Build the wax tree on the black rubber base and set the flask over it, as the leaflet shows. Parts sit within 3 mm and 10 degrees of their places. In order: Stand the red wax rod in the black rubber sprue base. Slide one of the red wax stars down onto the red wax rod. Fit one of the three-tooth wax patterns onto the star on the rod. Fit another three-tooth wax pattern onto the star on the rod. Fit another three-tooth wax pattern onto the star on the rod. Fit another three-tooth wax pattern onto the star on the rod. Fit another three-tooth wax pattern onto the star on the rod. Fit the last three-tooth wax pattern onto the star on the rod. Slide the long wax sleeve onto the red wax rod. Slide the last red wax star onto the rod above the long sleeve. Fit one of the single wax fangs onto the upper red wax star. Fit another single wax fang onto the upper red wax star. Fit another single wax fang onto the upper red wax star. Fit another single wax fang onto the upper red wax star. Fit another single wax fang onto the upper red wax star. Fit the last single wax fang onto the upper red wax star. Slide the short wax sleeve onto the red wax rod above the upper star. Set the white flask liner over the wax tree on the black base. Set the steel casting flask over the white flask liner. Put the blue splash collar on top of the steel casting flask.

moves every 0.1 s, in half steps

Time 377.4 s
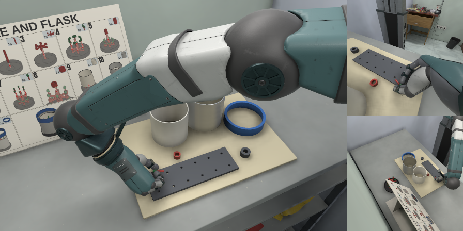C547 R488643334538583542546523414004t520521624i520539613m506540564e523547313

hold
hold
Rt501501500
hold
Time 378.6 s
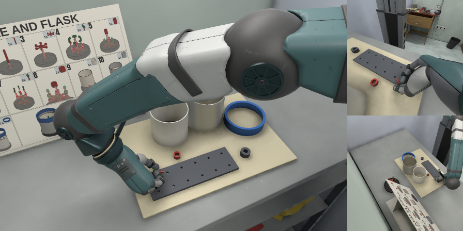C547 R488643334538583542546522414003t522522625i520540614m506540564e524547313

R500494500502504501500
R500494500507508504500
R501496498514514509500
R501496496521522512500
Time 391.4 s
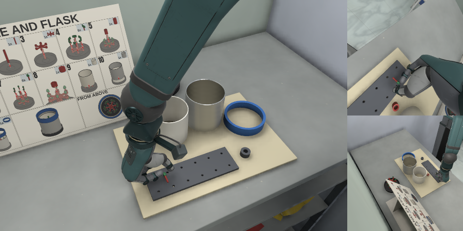C547 R488639335545584530422554467008t521518625i520541616m506540564e529504316

R500486500498504499500
R502474501498510499500
R504476501495526496500
R507486501494546492500
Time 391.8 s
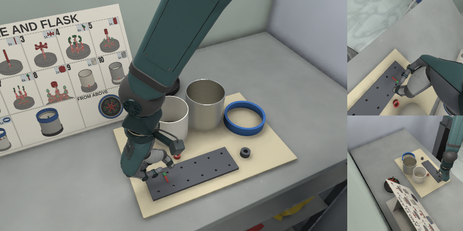C547 R489636335549584524420554473008t521518625i520541616m506540564e530502316

R507492501492564488500
R509494502491576485500
R513496503493584484500
R514496501495588483500
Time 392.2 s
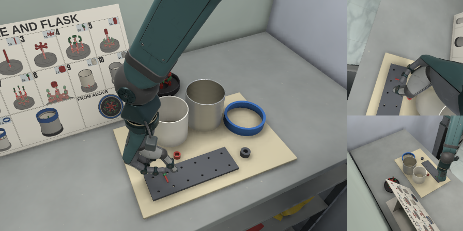C547 R491634334560580495421560506008t521518625i520541616m506540564e531503319

R516498500497588482500
R516498500501588480500
R514498499502588478500
R514498499503586477500
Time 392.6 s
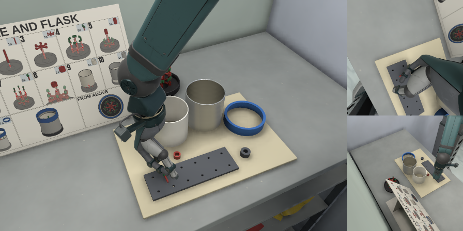C547 R494633332552570452454571553008t521518625i520541616m506540564e531505322

R514500496506586474500
R514502496510586472500
R511502493513586469500
R509502495515584469500
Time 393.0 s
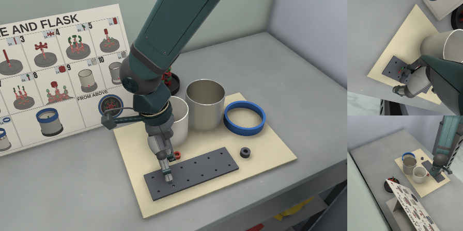C547 R496633331528566430509571570008t521518625i520541616m506540564e531507324

R507502498518580466500
R503502503520578462500
R499502507520574460500
R495504512523568459500
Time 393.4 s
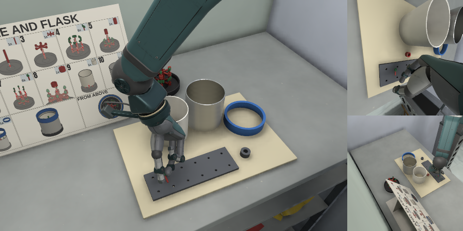C547 R496634331505572431564551558008t521518625i520541616m506540564e530512324

R496504515522558464500
R496504515518546468500
R497506510515532476500
R496508507510522482500
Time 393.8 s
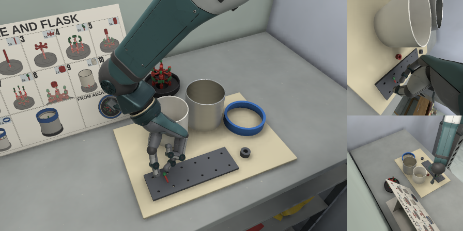C547 R495635335500580440590527536008t521518625i520541616m506540564e528521325

R499506504505512491500
hold
R502500501500500500500
hold
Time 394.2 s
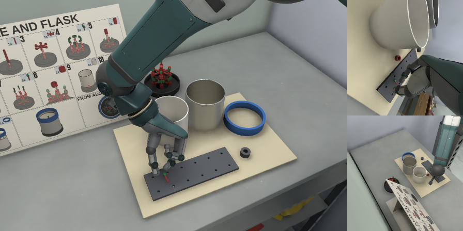C547 R495636335500582442592522531008t521518625i520541616m506540564e528524325

Rt500499500i500504504
hold
Ri500504504
Rt500499500i500503502
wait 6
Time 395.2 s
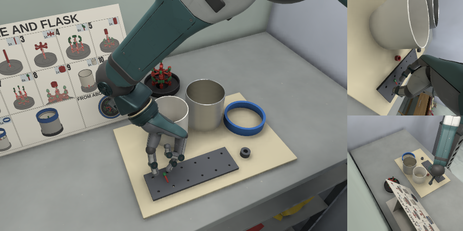C547 R495636335500581442592522532012t520517625i520547621m506540564e528524325

R501506498498500499500t500499500
R503512500498500496500
R502514501
R499512502498500499500
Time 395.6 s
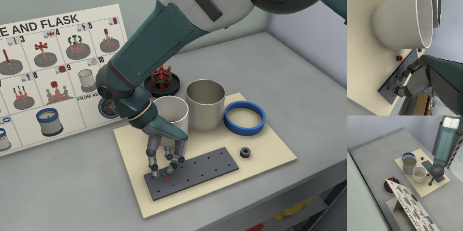C547 R495638335502581441593521531013t520516625i520547621m506540564e528527325

R500510500
R500508500
hold
hold
hold
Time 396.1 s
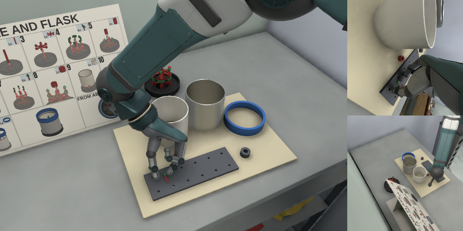C547 R495639335502581441593521532013t520516625i520547621m506540564e528529326

R501502498503502503500
R501502498506504505500
R500502497
hold
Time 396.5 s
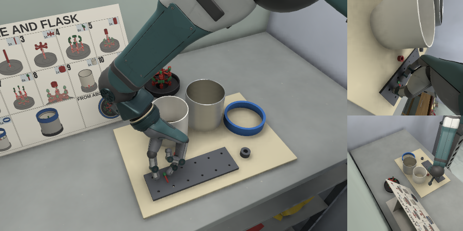C547 R495640335499582443593522531013t520516625i520546621m506540564e528526325

hold
hold
Rt499502501
Ri500501501
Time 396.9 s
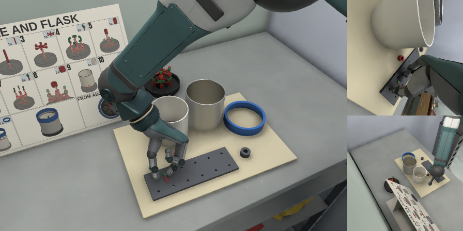C547 R495640335499582443593522531012t520516625i520547621m506540564e528526325

Rt499503500i500502501
Rt499505500
hold
Rt500504500
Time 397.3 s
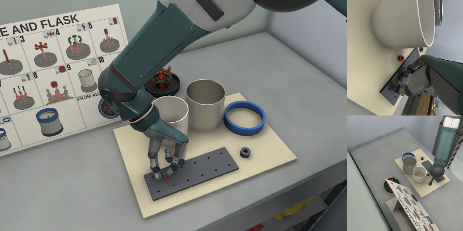C547 R495639335499582443593522531008t519521625i520547621m506540564e528526325

Rt500504500
Rt501504500
Rt500504500
Rt501504499
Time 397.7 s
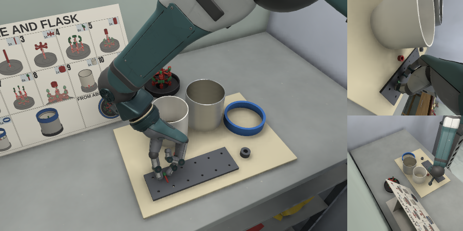C547 R495639335499582443593522531004t520525625i520547621m506540564e528526325

Rt501504499
Rt501504499
Rt500502500
Rt500502500
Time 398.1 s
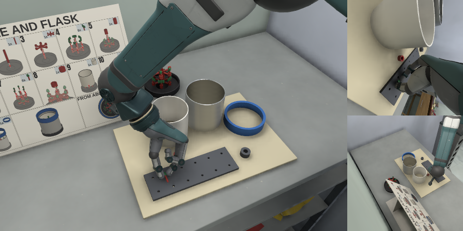C547 R495639335499582443593522531000t520529625i520547621m506540564e528526325

Rt501502500
hold
hold
Rt501502500
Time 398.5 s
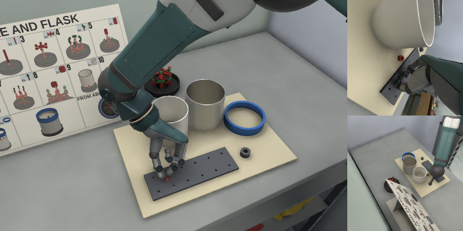C547 R495639335499582443593522531000t521529625i520547621m506540564e528526325

hold
hold
Ri500501500
hold
Ri500499500
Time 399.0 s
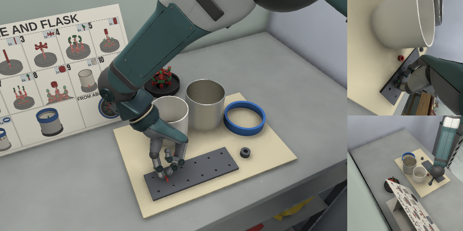C547 R495639335499582443593522531000t521529625i520547621m506540564e528526325

hold
hold
hold
R500500500i500500501
R500498500i500501500
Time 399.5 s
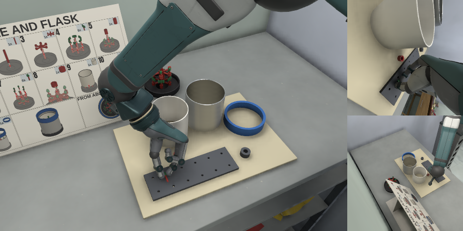C547 R495639335499582443593522531000t521529625i520547621m506540564e528526325

R501498498i500502500
R501498498
hold
Ri500499500
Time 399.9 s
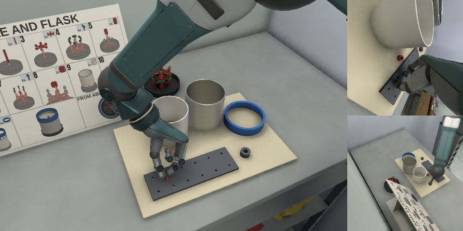C547 R495639335499582443593522531000t521530625i520549621m506540564e528526325

hold
Rt499500500
Ri500499500
R497500497t500499500
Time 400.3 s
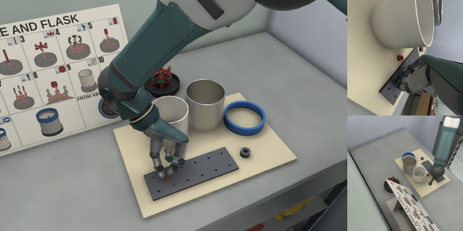C547 R495639335499582443593522531000t521530625i520548621m506540564e528526325

R494500495502500501500
R492500494i500499499
R494498492504500501500t500501500
R494498492t499501500
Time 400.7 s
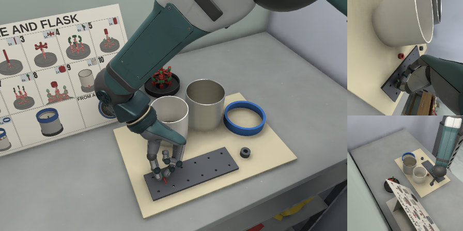C547 R494639334499583445593522531000t521530625i520547621m506540564e527525324

R492500494i500501501
R492500494502500501500
R492500494503500503500
R492500494
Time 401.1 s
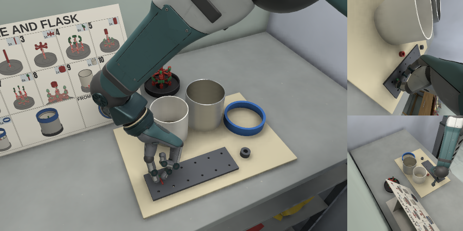C547 R492639332498584446592522532000t520530625i520548622m506540564e526525322

R492500494502500501500
R492500494503500500500
R492498494
R495498493502500501500
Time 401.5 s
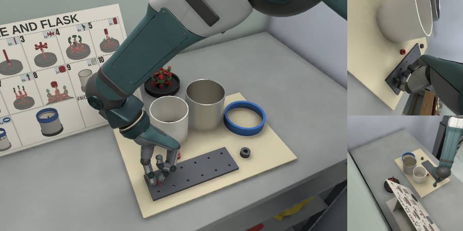C547 R490639331498585448592522532000t520530625i520548622m506540564e526525321

R494500495502500501500
R492500494501500498500
R492500494501500493500
R491500495498500490500
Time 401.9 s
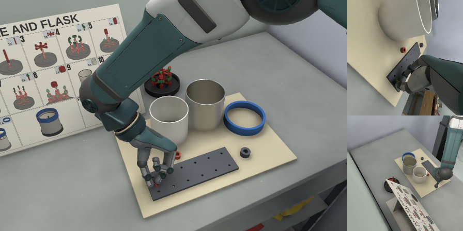C547 R489639329500585448593519532000t520530625i520548622m506540564e525527320

R491500495498500490500
R491500495499500489500
R491498495499500489500
R491500495499500489500
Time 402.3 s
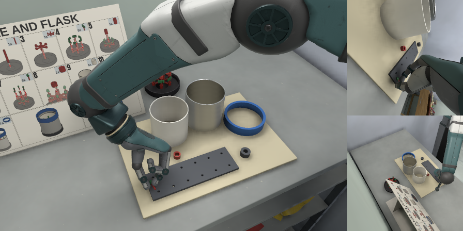C547 R487639328507584447594512531000t520530625i520548622m506540564e524535319

R493500496498500490500
R497500497498500493500
hold
hold
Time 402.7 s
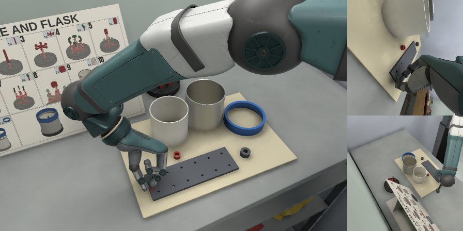C547 R486639328510583446595508531000t520530625i520548622m506540564e524541318

hold
hold
R500496500
R500492500
hold
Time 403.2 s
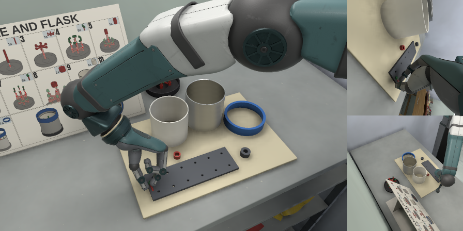C547 R486638328510584446595509531000t520530625i520548622m506540564e524540318

hold
hold
Rt501493500i500499499
hold
Rt501493500i500499499
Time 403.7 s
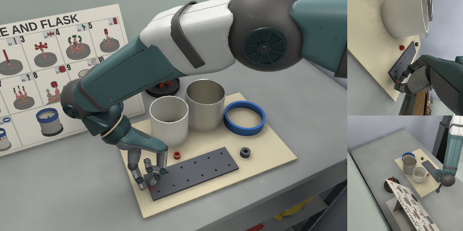C547 R486638328510583446595509531004t521525625i520547621m506540564e524540318

Rt500493500i500498499
hold
Ri500498499
Rt500499500i500499499
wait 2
Rt500496500i500499499
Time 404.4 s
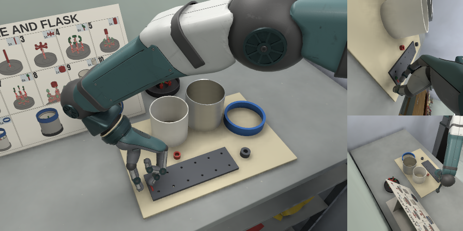C547 R486638328510583446595509531008t521519625i520544619m506540564e524540318

hold
Ri500499499
Ri500499499
Ri500499499
Ri500499499
Ri500499499
Ri500499499
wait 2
R505502504502502501500t500499500
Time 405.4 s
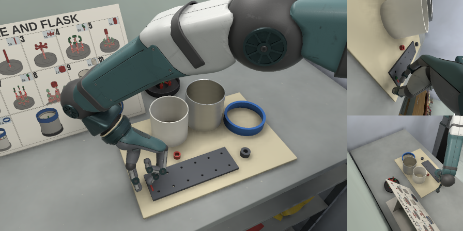C547 R486638328510583446595509531011t520515625i520542616m506540564e524540318

R511502506502504501500
R512502507502504501500
R512504507502504501500
R507506504502504501500
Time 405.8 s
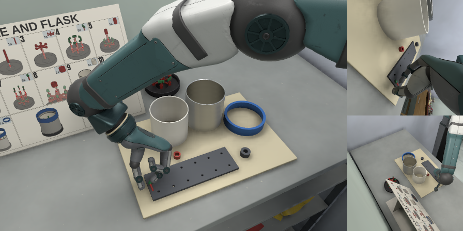C547 R488638329508584447595509529011t520515625i520542616m506540564e525537319

R503508503
R502508501
R500508500500500500500
hold
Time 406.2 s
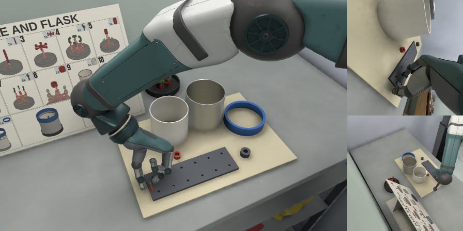C547 R488640329507585447596509528011t520515625i520542616m506540564e525538320

R500502500
hold
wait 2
R498500499
hold
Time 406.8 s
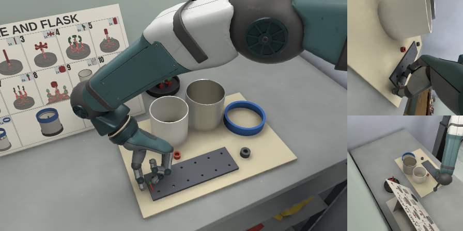C547 R488640329507585447595509528011t520515625i520542616m506540564e525538319

R498500499
R498498499
R498498499
R497500500
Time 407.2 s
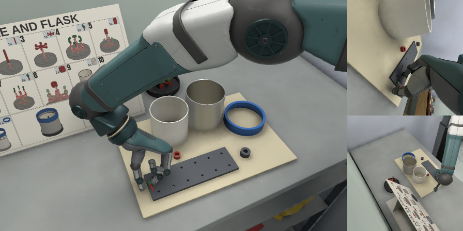C547 R488640329508585447595509528011t520515625i520542616m506540564e525539319

R497500500
hold
hold
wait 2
R500502500494496498500
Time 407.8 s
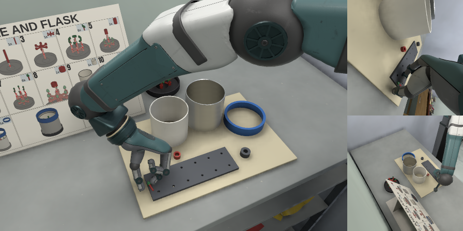C547 R488640329508585448595509528011t520515625i520542616m506540564e525539319

R499502502490494497500
hold
R502500501497498500500
hold
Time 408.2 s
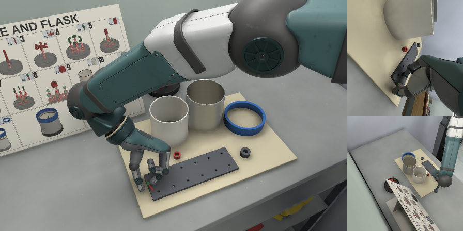C547 R488640329511582444595509531011t520515625i520541616m506540564e525543319

R500500500500500500500
hold
hold
Rt499504500
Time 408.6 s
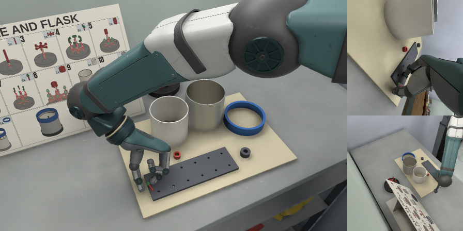C547 R487641329511582444595509531011t520515625i520541616m506540564e525543319

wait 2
Rt500503500
Rt500503500
Rt500503500
Rt500503500
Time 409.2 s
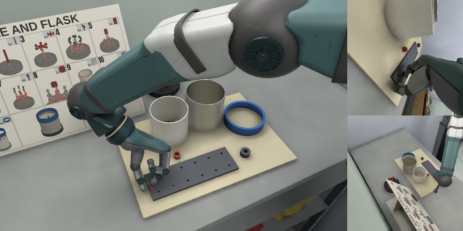C547 R487641329511582444595509531006t520520625i520541616m506540564e525543319

Rt500503500
hold
Rt501503500
Rt501502500
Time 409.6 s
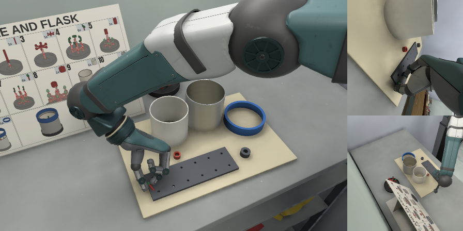C547 R487641329511582444595509531003t520522625i520541616m506540564e525543319

Ri500501500
Rt501502500
hold
R500500500
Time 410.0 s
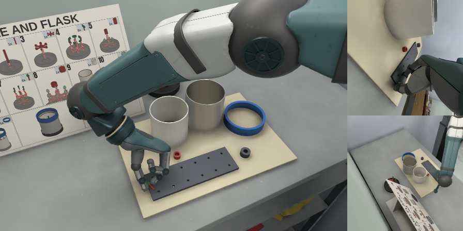C547 R487640329511582444595509531003t520523625i520542616m506540564e525543319

Ri500499499
hold
Ri500499500
hold
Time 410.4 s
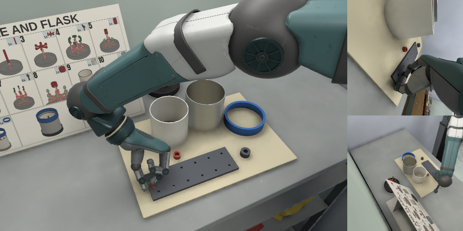C547 R487641329511582444595509531003t520523625i520542616m506540564e525544319

hold
hold
hold
R500498500
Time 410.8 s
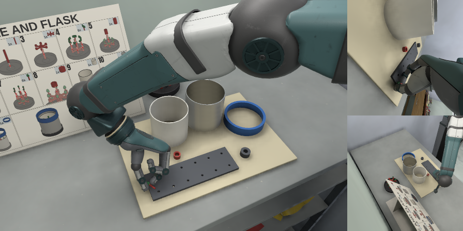C547 R487640329511582444595509531003t520523625i520541616m506540564e525544319

hold
R500496500
hold
R500496500
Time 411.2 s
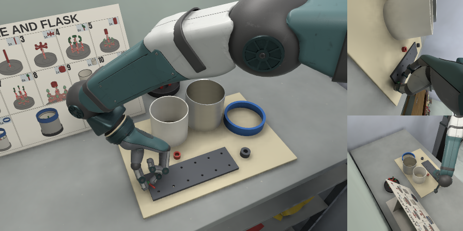C547 R487640329511582444595509531002t521523625i520541616m506540564e525543319

R500496500
R500494500
R500494500i500501500
hold
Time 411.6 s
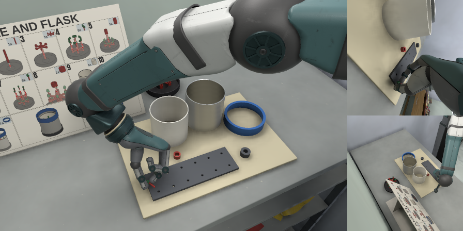C547 R487639329511582444595509531003t521524625i520542616m506540564e525542319

Rt501501500
Ri500499499
Rt499500500
Rt499500500i500499500
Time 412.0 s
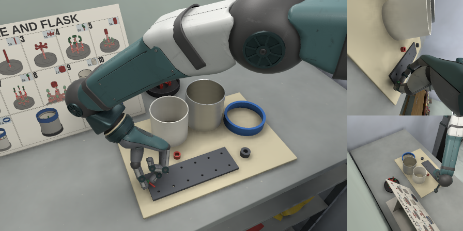C547 R487639329511582444595509531002t521524625i520542616m506540564e525542319

Rt500499500i500499500
R501500498499500502500
R503500500499498504500
R502498501499498507500t500501500
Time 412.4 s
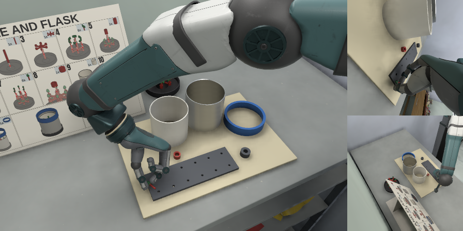C547 R487639329510582444594511532003t521523625i520541616m506540564e525540319

R502498501501498508500t499501500
R502500501501498511500
R502498501501496511500
R503498500500496513500
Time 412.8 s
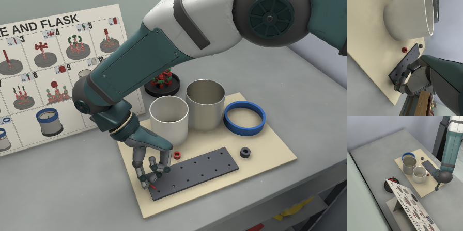C547 R488639329505583445592518534002t520524625i520541616m506540564e525533320

R504498501501496514500
R503498503501496514500
R503498503503496513500
R503500503503496513500
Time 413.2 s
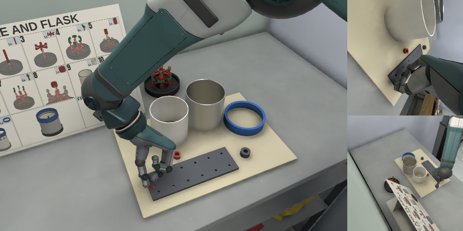C547 R488639330498584446589527537002t520524625i520541616m506540564e526525320

R504500501503496513500
R504498501503496513500
R504498501503496513500
R503498503503496513500
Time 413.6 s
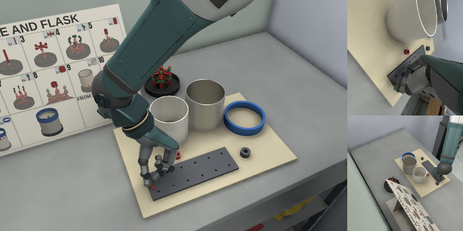C547 R489639330491584447585534540002t520524625i520541616m506540564e527519321

R505498504503494513500
R506500502503494513500
R503500503503496513500
R503500503503496513500
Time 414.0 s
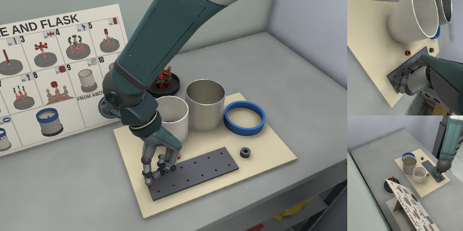C547 R489639331485584448580541543002t520524625i520541616m506540564e528514321

R503498503503496513500
R505500504503496513500
R503500503503496513500
R504500501503496513500
